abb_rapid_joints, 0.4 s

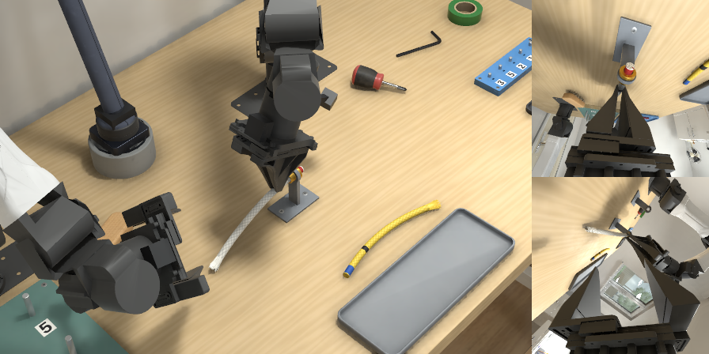R joints 11 -6 139 17 21 -13, 275 -101 99, 0 95 -30, -71 22 67, 75. L joints 42 -3 120 44 71 -43, 265 79 68, 1 -44 -90, 100 3 0, 8. Camera 906 -529 954, -52 48 -70, 70 71 -4
T_ROB_R: MoveAbsJ [10.6,-6.2,139.0,16.5,20.7,-13.1], vmax, fine, tool0;
T_ROB_R: g_MoveTo 75.0;
T_ROB_L: MoveAbsJ [42.1,-3.0,120.2,43.9,71.3,-42.8], vmax, fine, tool0;
T_ROB_L: g_MoveTo 7.8;

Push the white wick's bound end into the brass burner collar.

T_ROB_L: MoveAbsJ [40.5,-4.3,121.2,45.0,71.1,-44.6], vmax, fine, tool0;
T_ROB_L: g_MoveTo 0.0;
